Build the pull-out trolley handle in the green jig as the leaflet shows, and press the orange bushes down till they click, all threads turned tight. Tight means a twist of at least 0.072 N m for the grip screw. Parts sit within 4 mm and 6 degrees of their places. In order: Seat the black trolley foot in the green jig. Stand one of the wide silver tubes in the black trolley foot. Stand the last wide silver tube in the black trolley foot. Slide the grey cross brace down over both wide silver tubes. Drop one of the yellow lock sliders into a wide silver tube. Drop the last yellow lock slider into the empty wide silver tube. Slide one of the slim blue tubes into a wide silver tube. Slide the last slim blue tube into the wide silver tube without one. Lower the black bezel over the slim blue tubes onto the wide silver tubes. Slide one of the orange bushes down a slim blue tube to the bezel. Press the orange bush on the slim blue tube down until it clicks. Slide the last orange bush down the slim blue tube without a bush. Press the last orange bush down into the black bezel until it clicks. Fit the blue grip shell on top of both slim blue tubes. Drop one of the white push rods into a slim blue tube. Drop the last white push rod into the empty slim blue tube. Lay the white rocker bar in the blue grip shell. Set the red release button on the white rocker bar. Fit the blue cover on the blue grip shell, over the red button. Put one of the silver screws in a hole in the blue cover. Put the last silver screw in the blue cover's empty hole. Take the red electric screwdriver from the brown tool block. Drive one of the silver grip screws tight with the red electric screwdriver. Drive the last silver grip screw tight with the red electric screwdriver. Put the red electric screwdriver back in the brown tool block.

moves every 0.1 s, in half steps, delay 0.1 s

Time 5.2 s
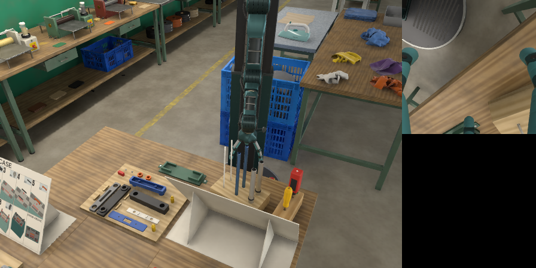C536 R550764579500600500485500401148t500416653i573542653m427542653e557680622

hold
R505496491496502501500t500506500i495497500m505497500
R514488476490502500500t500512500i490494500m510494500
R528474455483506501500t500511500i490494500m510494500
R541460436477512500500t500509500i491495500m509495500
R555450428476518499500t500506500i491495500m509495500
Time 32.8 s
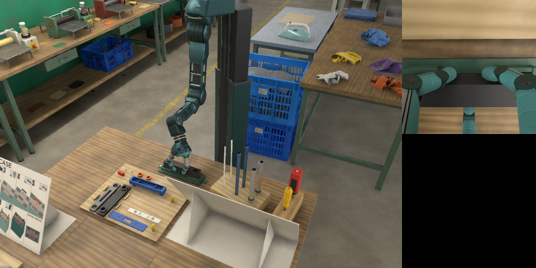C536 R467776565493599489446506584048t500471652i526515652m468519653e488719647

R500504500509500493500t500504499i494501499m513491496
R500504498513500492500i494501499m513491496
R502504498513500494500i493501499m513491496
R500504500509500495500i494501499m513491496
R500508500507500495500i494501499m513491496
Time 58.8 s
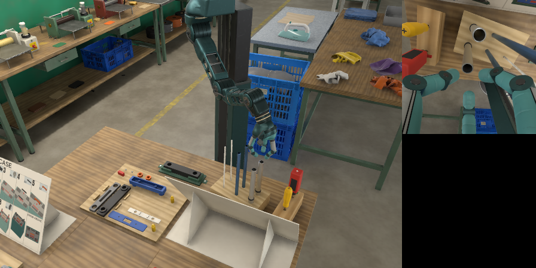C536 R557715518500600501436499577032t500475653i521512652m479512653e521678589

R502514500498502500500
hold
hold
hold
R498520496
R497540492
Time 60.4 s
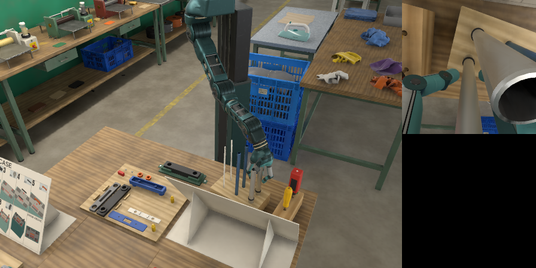C536 R557748517500600500437500577032t500475653i521512652m479512653e520681591

hold
hold
hold
Rt500503500i498499500m503499500
Rt500505500i496498500m505497500
Rt500506500
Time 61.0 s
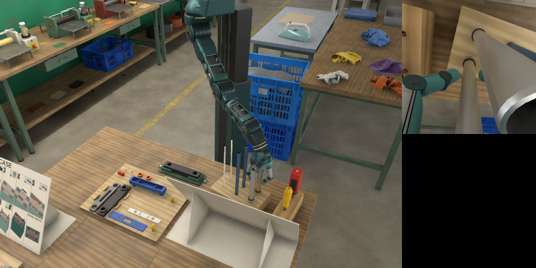C536 R557749516500600499437501578032t500476653i521512652m479512653e520681591

Rt500505500i496498500m505497500
Rt500505500i496498500m505497500
Rt500506500i496498500m505497500
Rt500500499i496497500m500500499
Rt500504498i496498498m505497497
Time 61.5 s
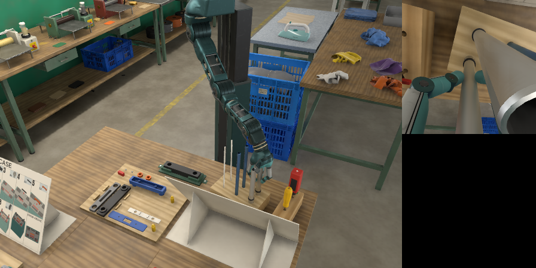C536 R557749516500600499437501578019t500483654i516509653m484509654e520681591

Rt500508496i491495495m511494494
Rt500512494i487493492m515491492
Rt500512494i487492492m516491491
Rm515491492
Rt500511495
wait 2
R498482502
R498458500
R500426500t500510496i489494494m513492493
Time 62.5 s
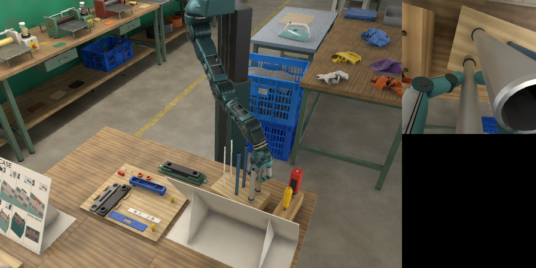C536 R557746517500600499437501577016t500484652i515508652m485508653e520682591

R500404500t500508497i491495496m511493495
R500390500i490495495m511493494
R500386498t500510495i489494494m513492493
R501384494t500511495i487493493m514491492
R503382488i486492493m515491492
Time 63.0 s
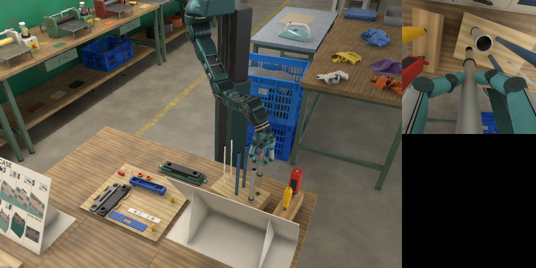C536 R557721516500600499437501578017t500484653i515509652m485508653e520680590

R500384482
R495384476502502500500t500507496i490495495m511493494
R488388469502504500500
R477396462500506500500
R448424456500510500500
